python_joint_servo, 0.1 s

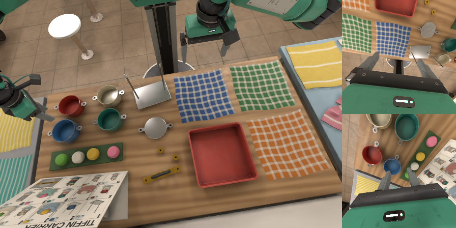R joints 58 72 -56 100 -99 95 -102, 540 -488 257, -1 0 -100, 80 60 -1, 47. L joints 77 28 -61 114 88 -115 82, 492 94 378, 0 0 -100, 0 -100 0, 110. Torso joints 744. Base. Camera 816 -29 763, -36 -1 -93, 14 99 -6
right.servo_j([1.011, 1.254, -0.976, 1.748, -1.722, 1.661, -1.780])
right.gripper.move(0.047)
left.servo_j([1.339, 0.495, -1.063, 1.992, 1.536, -2.013, 1.436])
left.gripper.move(0.110)
torso.move(0.744)
base.move(0.000, 0.000, 0.000)

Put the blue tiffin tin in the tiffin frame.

right.servo_j([0.987, 1.245, -0.979, 1.678, -1.742, 1.621, -1.682])
right.gripper.move(0.039)
